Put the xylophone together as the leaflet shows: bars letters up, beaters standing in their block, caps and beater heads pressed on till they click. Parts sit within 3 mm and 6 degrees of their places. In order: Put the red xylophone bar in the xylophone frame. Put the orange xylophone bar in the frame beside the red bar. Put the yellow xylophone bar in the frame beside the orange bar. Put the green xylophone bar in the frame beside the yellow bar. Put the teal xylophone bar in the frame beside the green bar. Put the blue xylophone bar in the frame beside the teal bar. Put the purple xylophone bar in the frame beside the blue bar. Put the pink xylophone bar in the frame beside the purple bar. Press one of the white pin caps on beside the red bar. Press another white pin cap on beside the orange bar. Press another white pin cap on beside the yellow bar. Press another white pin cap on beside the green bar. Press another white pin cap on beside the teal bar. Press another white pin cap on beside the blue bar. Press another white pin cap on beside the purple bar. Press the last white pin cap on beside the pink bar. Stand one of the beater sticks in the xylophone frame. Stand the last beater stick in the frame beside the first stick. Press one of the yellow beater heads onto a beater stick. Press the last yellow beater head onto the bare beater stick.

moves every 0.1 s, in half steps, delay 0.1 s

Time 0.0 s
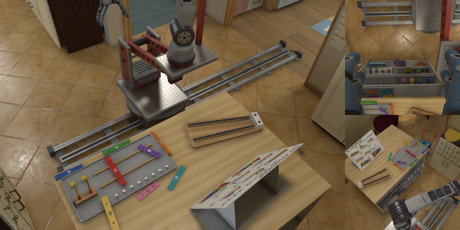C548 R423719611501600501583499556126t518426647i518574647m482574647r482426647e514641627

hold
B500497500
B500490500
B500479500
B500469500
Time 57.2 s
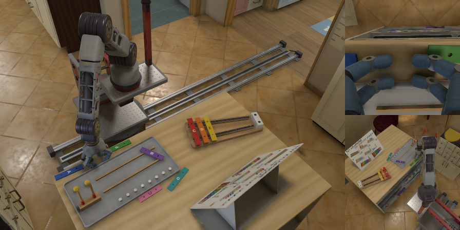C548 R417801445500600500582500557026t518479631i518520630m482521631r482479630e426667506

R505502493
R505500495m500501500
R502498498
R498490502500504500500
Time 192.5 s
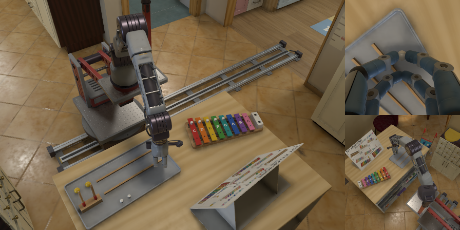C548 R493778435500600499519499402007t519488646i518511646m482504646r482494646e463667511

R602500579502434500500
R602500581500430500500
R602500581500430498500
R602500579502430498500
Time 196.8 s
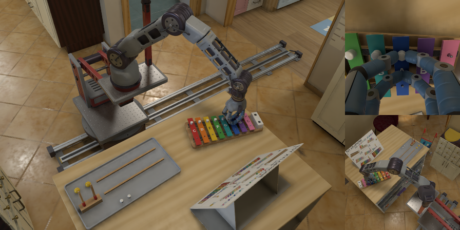C548 R575787499500600500597500524009t519487646i518512646m482505646r482493646e504674538

Rt500499500i500501500m500501500r500500501
Rr500499500
hold
Rt500500499i500500499m500500499r500500499
Rt500497499i500502499m500502499r500498499
Rt500492500i500507500m500508500r500492500
Rt500492501i500508501m500512501r500489501
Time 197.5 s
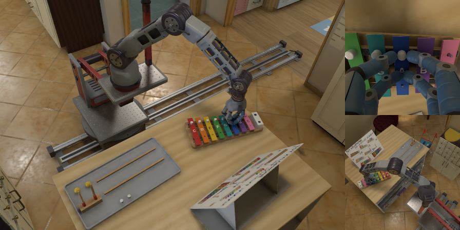C548 R575787499500600500597500524021t519480646i518517646m482511646r482488646e504674538

Rt500495501i500505501m500511501r500490501
R498496498t500500501
R482480485500504500500m500504500
R462464471500508500500t500502500
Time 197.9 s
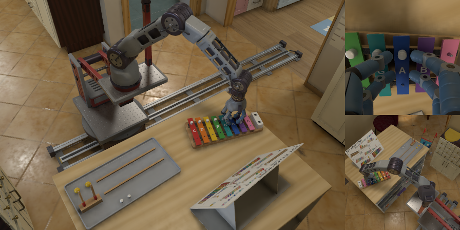C548 R573785498500600500597500522026t519479647i518521647m482519647r482480647e503673538

R434470449500518500500
R414486432500530502500
R405496424500540502500
R405498426500546500500
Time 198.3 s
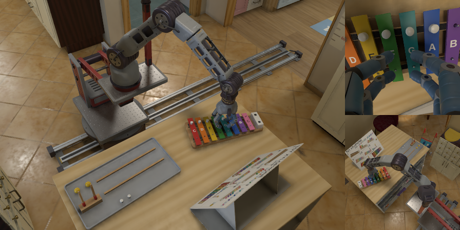C548 R554781483500600500600500498025t519480646i518521647m482520646r482480647e493668533

R405498424500550500500
R405500424500554500500
R405500424500558500500
R403500426500560500500
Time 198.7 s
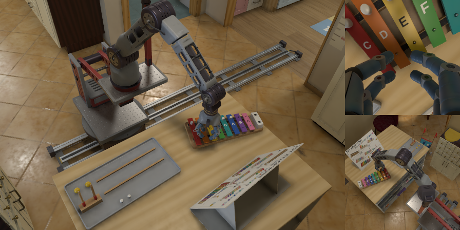C548 R536781468501600500593499462025t519480646i518521647m482520646r482480647e482665526

R403500426500560502500
R405500426500562502500
R405502424500564500500
R405502424500564500500
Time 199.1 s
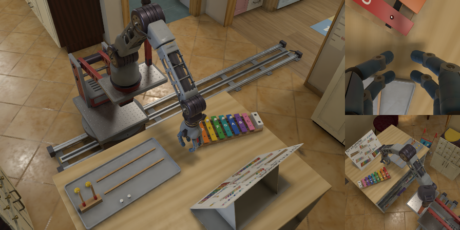C548 R515781452501600500565500424025t519480646i518521647m482520646r482480647e473665518

R405500424500564502500
R405498426500564502500
R403500426500562500500
R403500426500560500500
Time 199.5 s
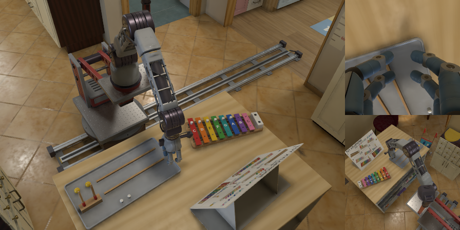C548 R491781434501600500517500401025t519480646i518521647m482520646r482480647e463668509

R405500426500558500500
R405500426500554502500
R405502424500550502500
R405502424498546500500
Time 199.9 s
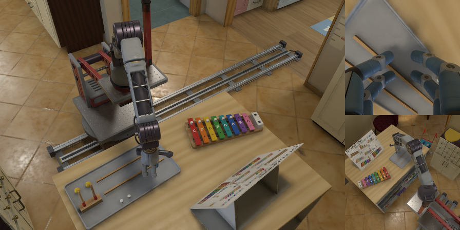C548 R473781420500600501481501402025t519480646i518521647m482520646r482480647e454674500

R409506429498540500500
R414512434500532500500
R432520448500522502500
R454524465498512502500
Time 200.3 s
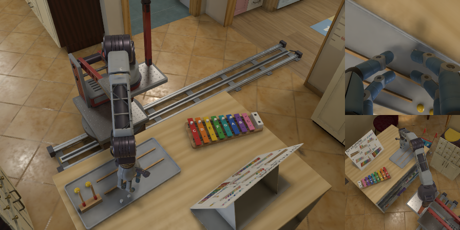C548 R454784405500600501457501410025t519480646i518521647m482520646r482480647e446682491

R478516481
hold
R500500500500500500500
hold
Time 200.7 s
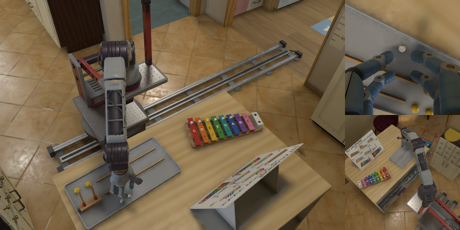C548 R452786403500600500456500410025t519480646i518521647m482520646r482480647e445685489

R502502500t500501500i500498500m500499500r500502500
R500510500t500502499i500496499m500497499r500504499
R498518502t500508497i500487496m500488496r500513496
R498526502t499500500i500499500m500499500r500501500
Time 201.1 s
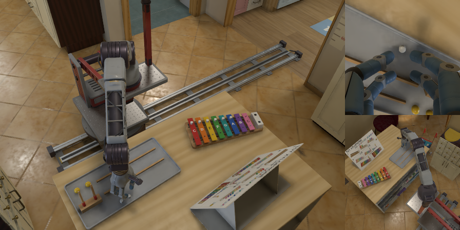C548 R452788403500600500456500410017t519483645i518516645m482516645r482485645e444685489

R500528500t500505499i500493498m500493498r500507498
R500530500t500498502i500505502m500504502r500494502
R500528500
R500524500
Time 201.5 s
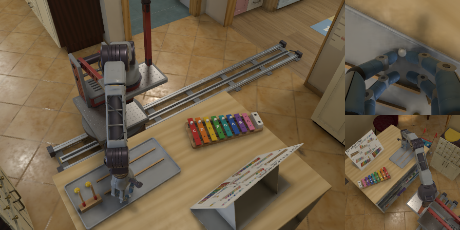C548 R452794403500600500456500410016t518483646i518515646m482516646r482484646e445688487

R500518500
R500510500t500499500
Ri500501500
hold
Rm500501500
Rt500502500i500498500m500499500r500501500
Rt500505500i500495500m500496500r500504500
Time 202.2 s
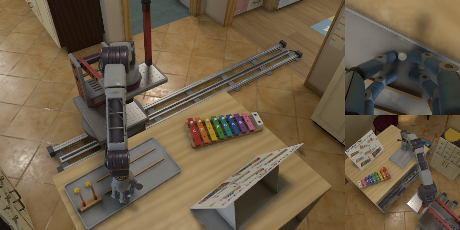C548 R452796403500600500456500410020t518482647i518518647m482517646r482482646e445689486

hold
Rt500505500i500495500m500496500r500504500
Rt500503500i500498500m500496500r500504500
Rt500500499i500500499m500496500r500504500
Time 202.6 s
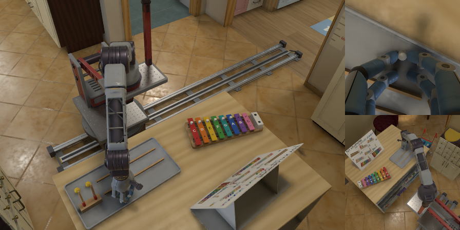C548 R452796403500600500456500410012t518487647i518514647m482513646r482486646e445689486

Rt500500499i500500499m500496500r500504500
Rm500496500r500504500
Rm500496500r500504500
Rt500499500i500501500m500496500r500504500
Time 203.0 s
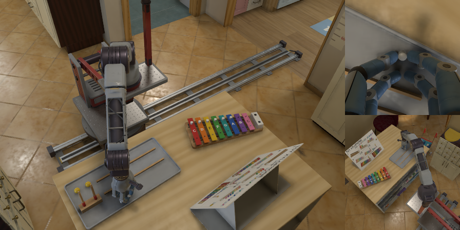C548 R452796403500600500456500410013t518486646i518515646m482508646r482491646e445689486

Rm500496500r500504500
Rt500501500i500499500m500499500r500501500
Rt500509497i500487495m500488494r500512494
Rt500517492i500475488m500477486r500523486
R500496502t500522489i500470483m500470481r500529481
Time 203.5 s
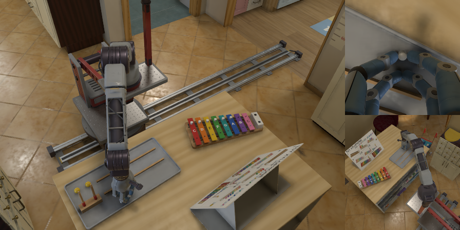C548 R452796403500600500456500410009t518488646i518513646m482505646r482494646e445689486

R505466505500496500500i500471484r500528482
R516434512500492500500t500520490i500472485m500472482
R542422530500482500500r500528483
R568430550500472500500
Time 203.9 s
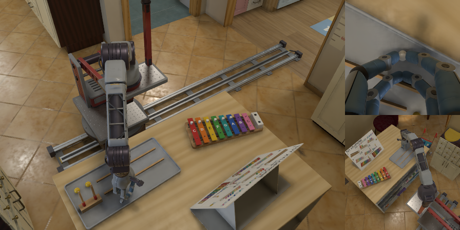C548 R455787405500600500460500408008t518489646i518512645m482504645r482495645e447682491

R586450562500464500500
R594474567500460500500
R597490570500456500500
R599496572502452500500
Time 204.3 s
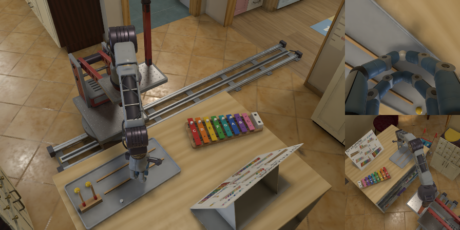C548 R474778419500600499487499401008t518489645i518512645m482504645r482495645e455672503

R599498574502448500500
R599500574500446500500
R599498572500446500500
R599500572502444500500
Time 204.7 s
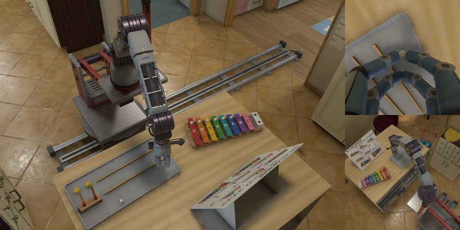C548 R495778435500600499526500403008t518489646i518512645m482504645r482495645e465667512

R599500572500442498500
R599502572500442498500
R599500572500440500500
R599500572502440500500
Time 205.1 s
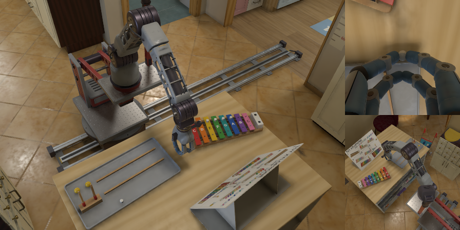C548 R517778451500600499565500424008t518489646i518512645m482504645r482495645e474665519

R599498572502442500500
R599500572500444500500
R599500574500444498500
R599500574500446498500
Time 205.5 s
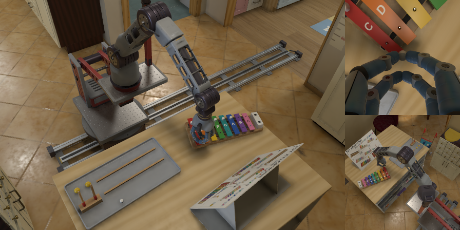C548 R538778467499600499591500459008t518489645i518512645m482504645r482495645e484666526

R599500572500450500500
R599500572500452500500
R599502572502454498500
R597500572502458498500
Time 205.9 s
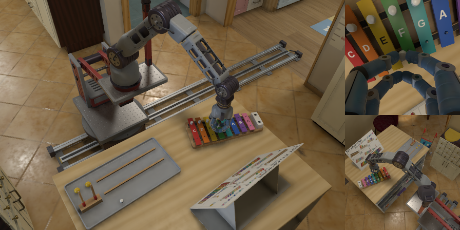C548 R560778483500600500600500496008t518489646i518512645m482504645r482495645e495669533

R595504572500464500500
R590506567500470500500
R572514552500480498500
R550516535500490498500
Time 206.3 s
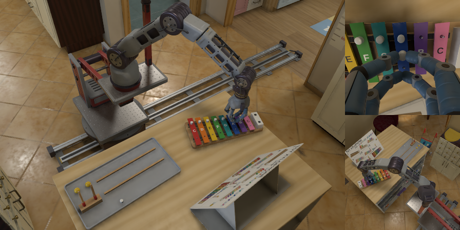C548 R580779498499600500598501521008t518489645i518512645m482504645r482495645e506676538

R526510518
hold
R500500500
hold
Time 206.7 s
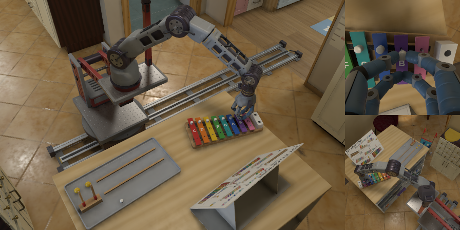C548 R584781501500600500597500524008t518489646i518512645m482504645r482495645e508677539

hold
hold
R498504500
R496512499
R498518500
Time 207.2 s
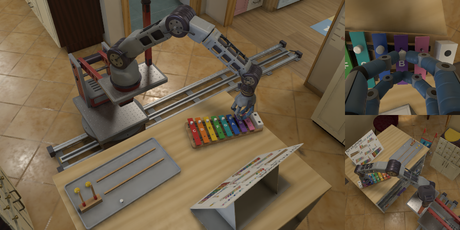C548 R584782501500600500597500524008t518489646i518512645m482504645r482495645e508678539

R500520500
R500518500
R500516500
R500514500
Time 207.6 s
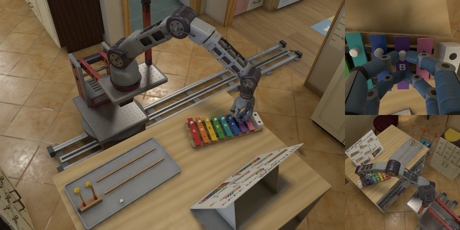C548 R584785501500600500597500524008t518489646i518512645m482504645r482495645e509679538

R498512500
R498510500
R500510500
R500514500
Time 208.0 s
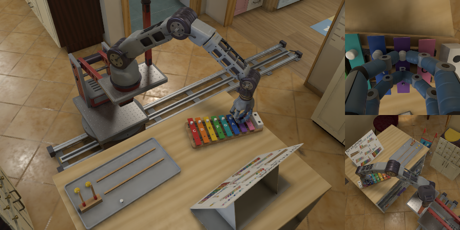C548 R584787501500600500597500524007t518489645i518512645m482504645r482495645e510680538

R500516500
hold
hold
R500508500
R500502500
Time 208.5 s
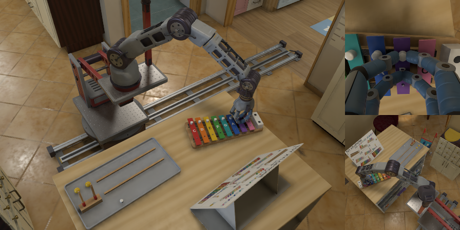C548 R584788501500600501597500524007t518489645i518512645m482504645r482495645e510680538

R498498500
R498496500
hold
R500498500
hold
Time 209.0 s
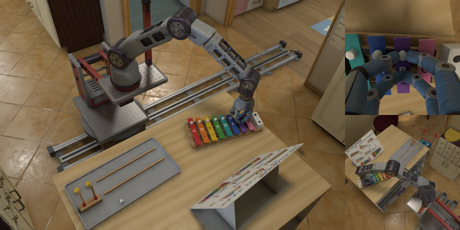C548 R584787501500600500597500524008t518489645i518513646m482504645r482494645e510679538

hold
Rt500510496i500485494m500485493r500515493
Rt500500499i500499500m500499500r500501500
Rt500499500i500501500m500501500r500499500
hold
Rt500499500i500500499m500500499r500500499
Ri500500499m500500499r500500499
Rt500495500i500504500m500504500r500496500
Rt500493500i500508500m500511500r500489500
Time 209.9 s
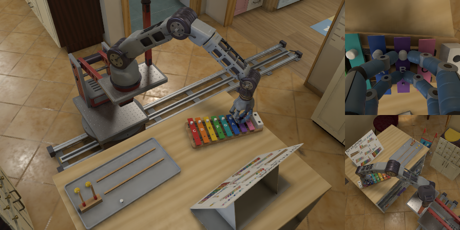C548 R584787501500600500597500524015t518485646i518516646m482507645r482491645e510679538

Rt500494501i500507501m500512501r500489501
Ri500503501
Rm500505501r500496501
Ri500498500
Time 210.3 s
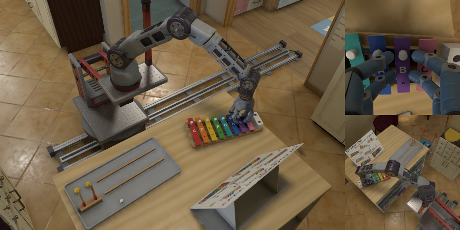C548 R584787501500600500597500524027t518479647i518522647m482519646r482481646e510679538

R489490492500502500500
R471470478500504500500m500501500
R445464460500512500500r500499500
R419478440500524500500
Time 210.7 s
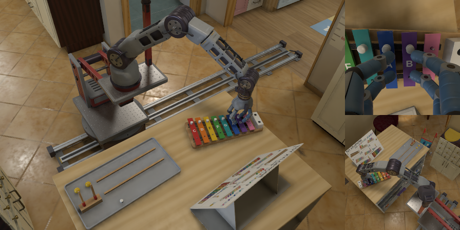C548 R578782496500600500598500519025t518480646i518521647m482520646r482480646e505675537

R405492428500532500500
R401496426500538500500
R401498428500542500500
R401500426500546502500
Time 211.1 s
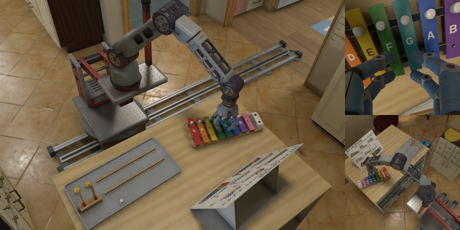C548 R554781479501600500599499487025t518480647i518521647m482520646r482479646e493669530

R399500426500550502500
R401500426500552500500
R401500426500554500500
R401502428500556502500
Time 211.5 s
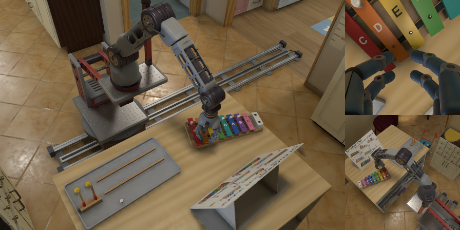C548 R532781462501600500586500449025t518480647i518521647m482520646r482479646e482666523

R399500428500558502500
R401500426500558500500
R401500426500560500500
R401500426500560500500
